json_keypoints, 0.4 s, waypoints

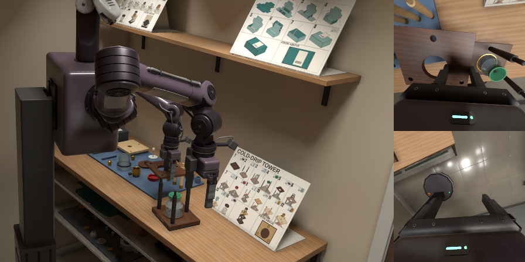R 269 -397 416, 0 0 -100, 0 -100 0, 110. L 489 250 155, 1 0 -100, 2 -100 0, 49. Base. Camera -306 -1373 997, 46 82 -33, 88 -46 10
{"right": {"points": [268.9, -397.1, 535.6, 268.7, -331.8, 415.8, 268.7, -461.8, 415.5]}, "left": {"points": [487.7, 250.1, 274.5, 489.6, 215.8, 154.5, 488.2, 284.3, 154.5]}, "base": [0.0, 0.0, 0.000]}

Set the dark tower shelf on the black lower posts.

{"right": {"points": [269.4, -395.7, 535.9, 269.2, -330.6, 415.9, 269.1, -460.6, 415.9]}, "left": {"points": [486.1, 236.0, 309.8, 488.0, 206.9, 189.8, 486.7, 265.5, 189.8]}, "base": [0.0, 0.1, 0.000]}
